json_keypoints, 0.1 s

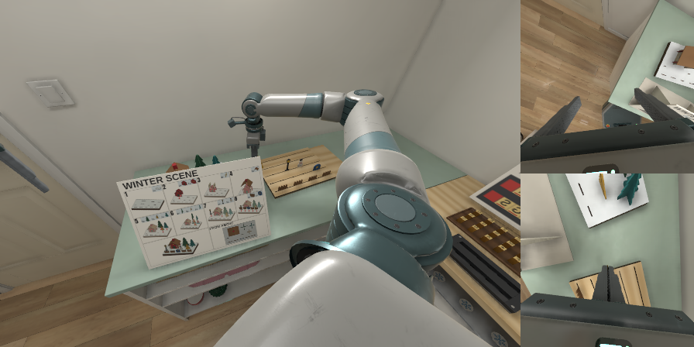R 544 -492 110, 0 0 -100, 64 -77 0, 2. L 684 160 308, 0 1 -100, 9 -100 -1, 128. Base. Head -47 44. Camera 112 -62 629, 49 -53 -70, -73 -68 0
{"right": {"points": [543.6, -492.1, 229.7, 536.8, -483.4, 109.7, 550.9, -500.5, 109.7]}, "left": {"points": [684.4, 159.0, 428.4, 690.3, 86.0, 308.0, 677.3, 233.4, 308.9]}, "base": [0.0, 0.0, 0.000], "head": [-0.822, 0.769]}

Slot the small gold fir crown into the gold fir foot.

{"right": {"points": [570.7, -463.4, 242.8, 566.2, -454.3, 122.8, 575.7, -472.0, 122.8]}, "left": {"points": [684.2, 159.1, 428.5, 690.1, 86.0, 308.1, 677.1, 233.5, 308.9]}, "base": [0.0, -0.1, 0.000], "head": [-0.819, 0.769]}
